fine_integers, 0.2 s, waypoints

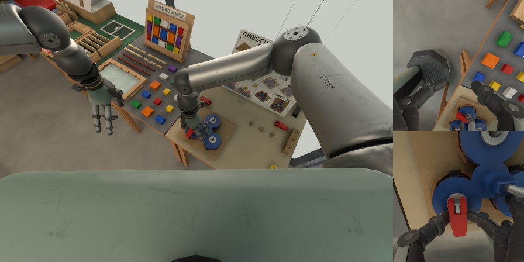R 434 20 63, -2 -4 -100, -56 -83 4, 20, tips 0 -20 144, 23 78 145, 0 18 146, -23 77 145. L 446 311 223, 0 0 -100, 97 -22 1, 39, tips 0 29 145, 23 -102 129, 0 -27 146, -23 -102 129. Base. Camera 117 2 722, 42 -1 -91, -1 -100 0
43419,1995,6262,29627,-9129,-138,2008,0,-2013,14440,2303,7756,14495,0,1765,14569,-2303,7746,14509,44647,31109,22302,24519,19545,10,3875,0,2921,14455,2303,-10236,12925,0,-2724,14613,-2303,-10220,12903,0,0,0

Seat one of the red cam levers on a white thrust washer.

43434,2002,6277,29627,-9125,-136,563,0,-547,13905,2303,7718,14512,0,-441,13671,-2303,7756,14501,44655,31098,22297,24526,19550,16,3908,0,2971,14457,2303,-10217,12971,0,-2821,14602,-2303,-10227,12895,3,2,-1
